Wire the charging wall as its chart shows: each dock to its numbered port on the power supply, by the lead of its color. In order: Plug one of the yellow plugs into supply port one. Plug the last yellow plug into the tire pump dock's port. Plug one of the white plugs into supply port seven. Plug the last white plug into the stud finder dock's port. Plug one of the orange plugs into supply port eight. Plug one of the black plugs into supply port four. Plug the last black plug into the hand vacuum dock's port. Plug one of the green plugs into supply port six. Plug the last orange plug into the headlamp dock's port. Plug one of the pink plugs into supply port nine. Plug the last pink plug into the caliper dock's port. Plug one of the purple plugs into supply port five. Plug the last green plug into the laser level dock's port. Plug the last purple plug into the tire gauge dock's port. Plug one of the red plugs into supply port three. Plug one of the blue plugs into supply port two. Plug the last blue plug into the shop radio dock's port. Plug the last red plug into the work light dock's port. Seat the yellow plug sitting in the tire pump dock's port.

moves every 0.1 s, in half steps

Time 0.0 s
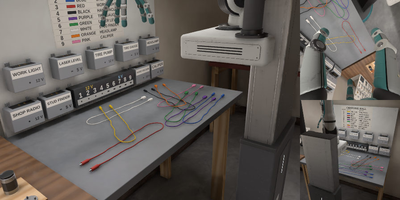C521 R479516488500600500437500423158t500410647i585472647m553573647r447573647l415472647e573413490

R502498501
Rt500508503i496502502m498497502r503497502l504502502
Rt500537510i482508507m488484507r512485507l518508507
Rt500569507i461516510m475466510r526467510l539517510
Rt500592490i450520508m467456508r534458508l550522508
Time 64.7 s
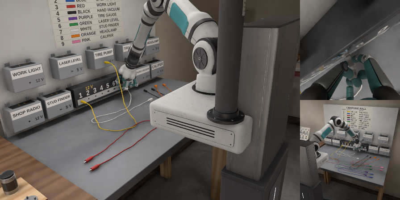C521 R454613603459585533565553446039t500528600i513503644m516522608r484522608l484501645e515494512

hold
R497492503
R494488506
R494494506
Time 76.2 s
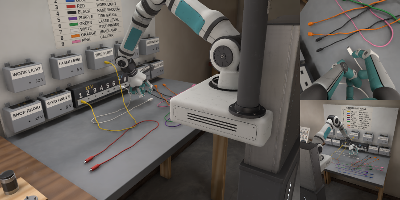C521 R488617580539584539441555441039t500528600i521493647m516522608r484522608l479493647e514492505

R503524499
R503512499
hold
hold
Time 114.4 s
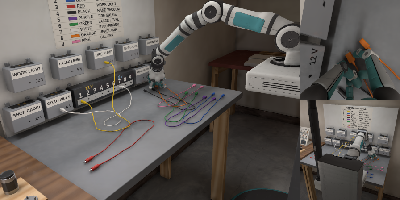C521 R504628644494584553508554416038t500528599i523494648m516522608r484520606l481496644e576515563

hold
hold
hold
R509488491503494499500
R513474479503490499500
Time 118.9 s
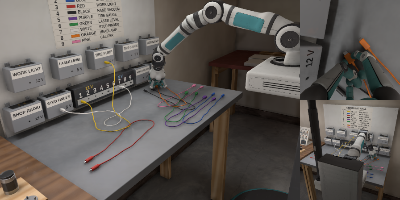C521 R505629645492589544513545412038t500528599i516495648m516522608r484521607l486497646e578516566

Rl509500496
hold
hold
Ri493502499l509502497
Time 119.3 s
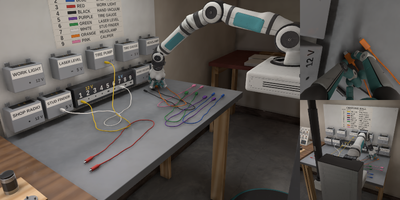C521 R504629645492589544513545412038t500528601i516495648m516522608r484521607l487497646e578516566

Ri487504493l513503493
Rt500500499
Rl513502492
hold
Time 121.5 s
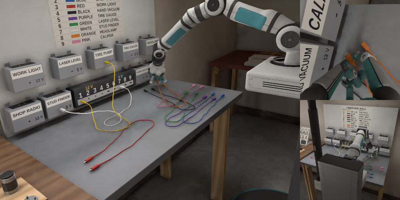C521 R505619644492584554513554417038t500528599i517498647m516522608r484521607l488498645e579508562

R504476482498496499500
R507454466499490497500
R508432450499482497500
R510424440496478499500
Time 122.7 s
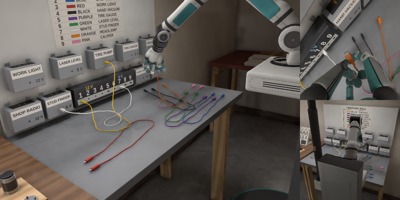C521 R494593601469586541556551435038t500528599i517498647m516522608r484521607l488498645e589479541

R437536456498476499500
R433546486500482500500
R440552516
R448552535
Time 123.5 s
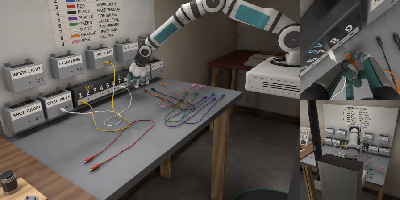C521 R470612604465586536565550443038t500528599i517498647m516522608r484521607l488498645e572505547

R484504516
hold
R504496501499502502500
R504496501
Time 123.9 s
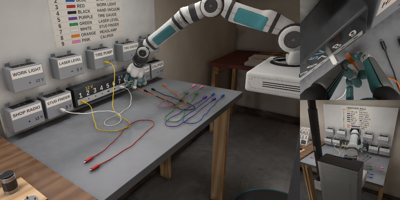C521 R467613607464586536565551443038t500528600i517498647m516522608r484521607l488498645e571508548

hold
hold
hold
hold
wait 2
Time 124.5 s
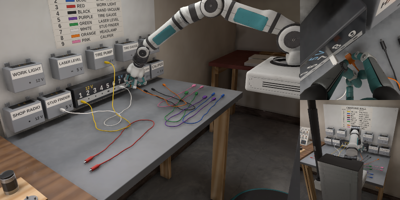C521 R467613607464586536565551443038t500528599i517498647m516522608r484521607l488498645e571508548

R498496506499498502500
R492496510499496502500
R492496512
R493498508
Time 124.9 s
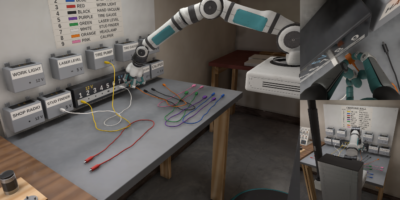C521 R464613609463586535565551444038t500528600i517498647m516522608r484521607l488498645e570510549

R496498507
R498498506
R498496506
R499496504
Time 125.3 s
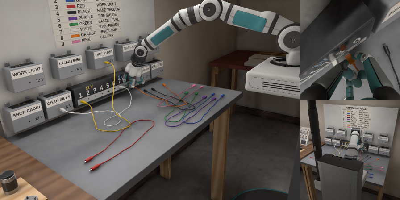C521 R463613610463586535565551444038t500528599i517498647m516522608r484521607l488499645e570512550

R497496503
R496498505
R493498508
R491498509499498502500
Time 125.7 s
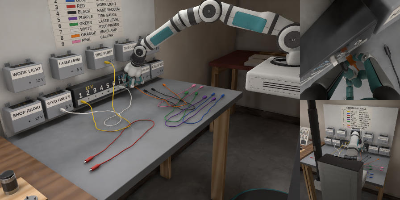C521 R462613611463586535565551444038t500528600i517502647m516522608r484521607l489503644e569514550

R492498512499492502500
R496496511500486500500
R495498509502496501500
R493498502501512503500
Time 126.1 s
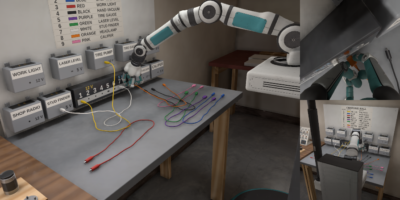C521 R461613612461586535567552446038t500528599i517502646m516522608r484521607l489505643e569515551

R492500499497520501500i487498494
R492498499500518500500l510493497
R495498503500502500500
R500498506499488502500l509492497
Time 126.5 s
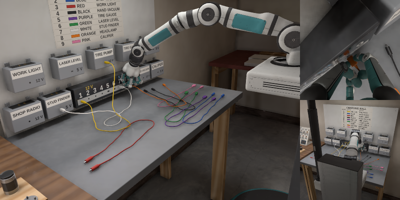C521 R461613611464586536563551442038t500528600i518503646m516522608r484521607l489505643e568517550

R505498504
R506498500501496503500i486497494
hold
hold
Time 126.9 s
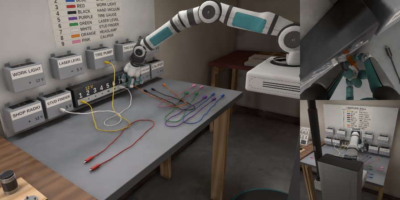C521 R462613611462586535565551444038t500528599i517501646m516522608r484521607l488503644e569515551

R502496501500500500500
hold
R499496502
R495492503
R491490503
R492494504
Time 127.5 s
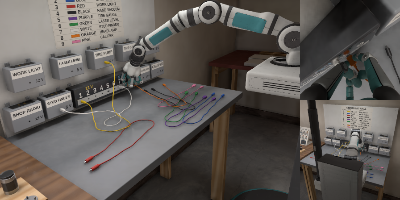C521 R461612611463586535565551444038t500528600i517502646m516522608r484521607l488502644e569515550

R496502505
R499506504
R497506503
R497500503
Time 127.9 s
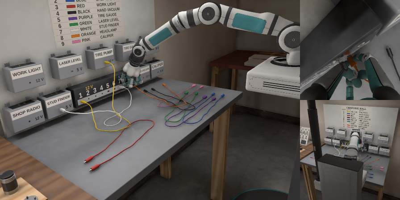C521 R461613611463586535565551444038t500528599i517503646m516522608r484521607l488502644e568517551

R498494506
R498492506
R500490506
R499494504
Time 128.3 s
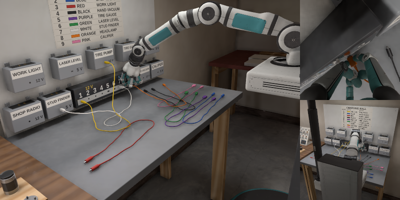C521 R461613611463586535565551444038t500528600i517503646m516522608r484521607l488502644e568516551

R499500504
R499506504
R499506504
R498502506
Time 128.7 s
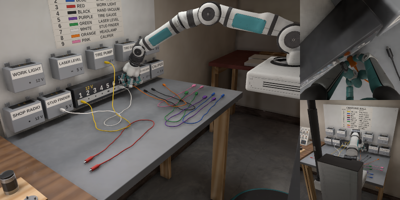C521 R460613611463586535565551444038t500528599i517503646m516522608r484521607l488502644e568517551

R496496505
R497492503
R495490503
R497494503
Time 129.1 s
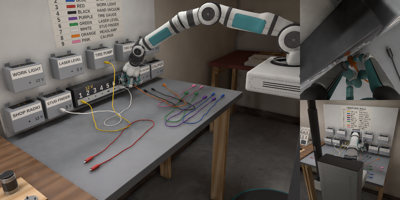C521 R460613612463586535565551444038t500528599i517503646m516522608r484521607l488502644e568517551

R496498505
R496502505
R497504503
R497500503
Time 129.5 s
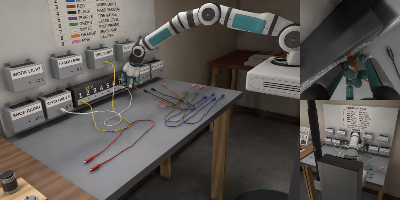C521 R460613612463586536564552444038t500528599i517504645m516522608r484521607l488502644e568517551

R498496506
R498492506
R499490508
R498494506
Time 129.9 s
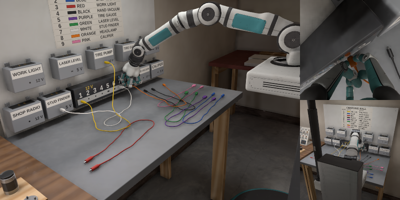C521 R460613612463585536564552444038t500528599i517504645m516522608r484521607l488502644e568517551

R498498506
R498502506
R497504508
R498500506
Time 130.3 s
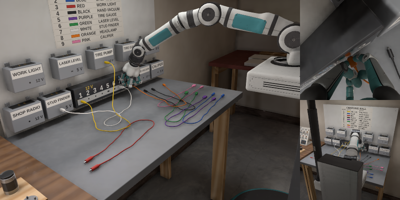C521 R460613612462585536564552444038t500528600i516504645m516522608r484521607l488502644e568517551

R496496505
hold
hold
R498494506
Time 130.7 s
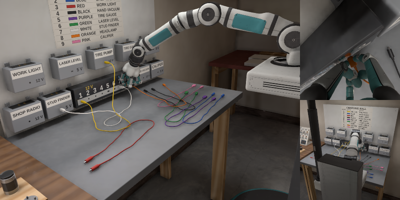C521 R460613612462585536564552444038t500528599i517504645m516522608r484521607l488502644e568517551

R498492506
R497494508
R497498508
R497502508
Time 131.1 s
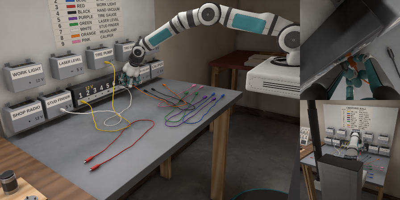C521 R460613612462585536564552444038t500528600i516504645m516522608r484521607l488502644e568517551

R496504505
R498502506
R497498508
R499494508
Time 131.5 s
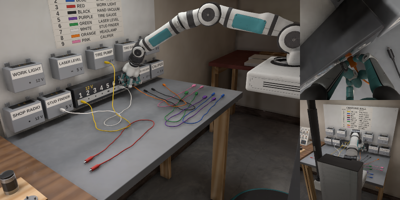C521 R460613612462585537564553444038t500528599i516504645m516522608r484521607l488502644e568517551

R499492508
R499496508
R497498508
R497502508
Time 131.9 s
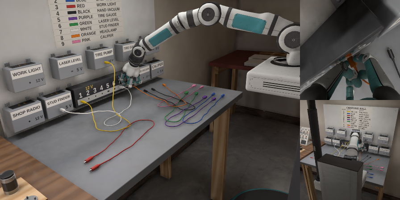C521 R460613612462585537564553444038t500528600i516504645m516522608r484521607l488502644e568517551

R499504508
R499502508
R497498508
hold
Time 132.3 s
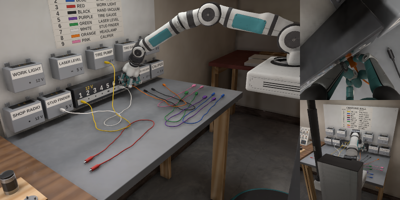C521 R460613612462585537564553444038t500528599i516504645m516522608r484521607l488502644e568517551

hold
R503500503
R506500500
R506500500
hold
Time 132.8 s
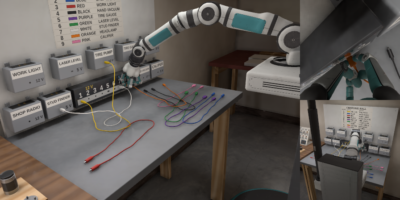C521 R460613612462585536564552444038t500528600i516503645m516522608r484521607l487500645e568516551

hold
hold
Ri506498500l494498500
hold
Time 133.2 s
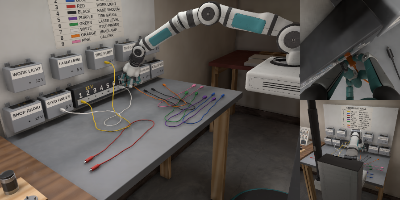C521 R460613612462586535565552444038t500528599i516502646m516522608r484521607l487499645e568516551

Rl494499500
Rt500500501i506498500l494498500
Ri503496501l494496501
Ri501495501l497496501
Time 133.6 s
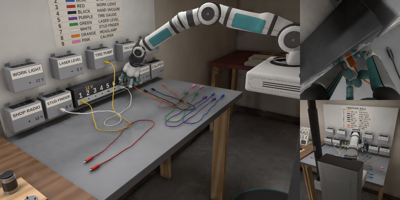C521 R460613612462585536564552444038t500528600i523499645m516522608r484521607l479497645e568516551

Ri499495501l499497502
Rl500494503
Rl501493502
R502498501t500500499l500490502
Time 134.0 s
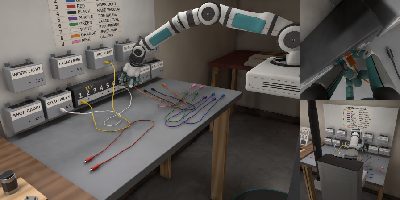C521 R460613612462586535565552444038t500528600i522494646m516522608r484521607l480495646e568516551

Rl499489502
Rl497489502
Rl495488502
Rl494488502
Rl493488502
Rl492488502
Rl492489503
